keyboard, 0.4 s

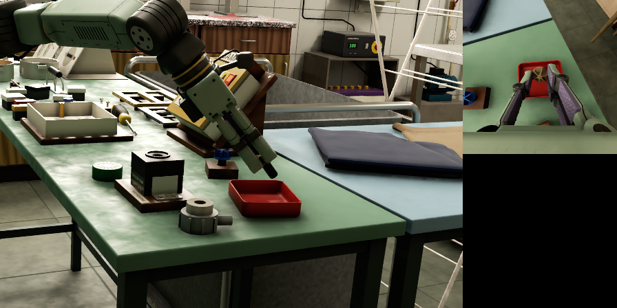R 60 281 1087, 65 75 8, 12 0 -99, 27. Base. Camera 1167, 2 25 97, 100 -8 0

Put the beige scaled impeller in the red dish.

> d2 f6 x7
